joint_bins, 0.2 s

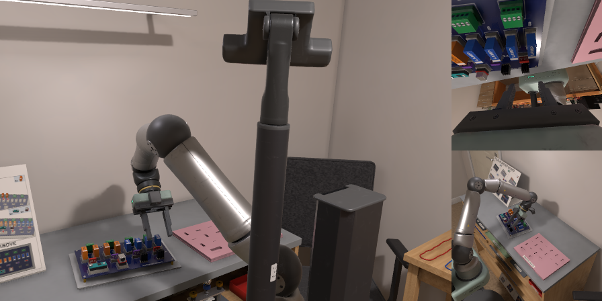R joints -40 40 -49 98 28 102 -8, 420 77 94, -67 14 -73, -21 -98 1, 48. Torso joints 438. Base. Camera -530 622 625, 75 -61 -25, -62 -78 4

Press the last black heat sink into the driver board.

113 104 118 132 120 118 140 138 128 128 128 128
